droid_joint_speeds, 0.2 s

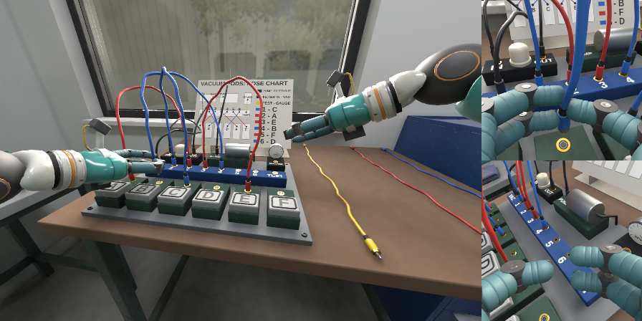R joints 41 45 -21 103 -106 52 -98, 562 -111 157, 51 72 -48, 75 -64 -17, 13, tips 0 -15 129, 12 14 130, -12 15 130. L joints 18 41 -17 111 -150 30 -79, 564 207 95, 87 -40 -28, -43 -90 -4, 2, tips 0 12 130, 12 -5 131, -12 -9 131. Torso joints 480. Base. Head 0 23. Camera 201 0 251, 92 0 -39, 0 -100 0

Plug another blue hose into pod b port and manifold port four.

[0.10, 0.53, 0.16, 0.13, 0.26, 0.64, 0.51, 0.89, 0.000, -0.015, 0.013, 0.000, 0.022, 0.009, 0.000, 0.017, 0.009, -0.01, 0.00, 0.00, -0.01, 0.00, -0.02, -0.01, 1.00, 0.000, 0.000, 0.000, 0.000, 0.000, 0.000, 0.000, 0.000, 0.000, 0.000, 0.000, 0.000, 0.00, 0.00, 0.00]
